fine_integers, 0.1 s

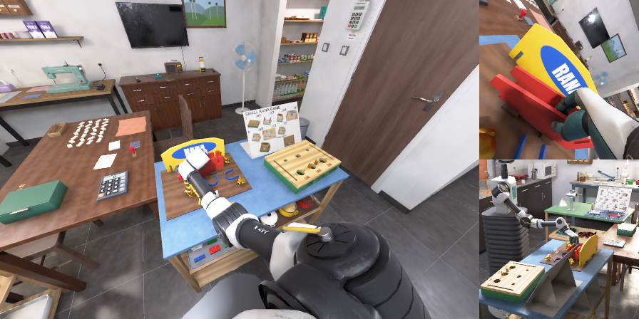R 674 -319 891, 10 -30 -95, 96 -22 16, 4, tips 15 37 124, 24 56 126, 6 56 125, -10 40 62, -21 39 55. Base. Head -40 41. Camera 65 -58 1496, 57 -49 -66, -64 -76 1
67373,-31892,89106,22368,17508,-1551,396,1502,3657,12424,2372,5553,12559,565,5554,12545,-951,4002,6181,-2059,3905,5542,0,0,0,-7010,7102

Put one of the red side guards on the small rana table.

67327,-31856,91285,22370,17500,-1529,0,1703,5422,11759,2179,4705,12205,527,4700,12137,-951,4002,5888,-1993,3901,5415,1,0,-1,-7008,7102
